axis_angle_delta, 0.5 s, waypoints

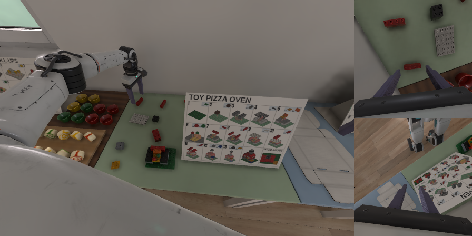R 400 -301 318, 0 0 -100, 46 89 0, 44. L 603 460 48, 0 9 -100, -100 -2 0, 87. Base. Head 20 50. Camera 142 27 534, 60 22 -77, 34 -94 0

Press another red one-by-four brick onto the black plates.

right position: 0.0 0.0 0.0; rotation: -0.41 0.88 -0.23 0.2
left position: 0.2 0.0 -2.8; rotation: 0.01 -0.01 -1.00 1.5
base: 0.0 0.0 0.0
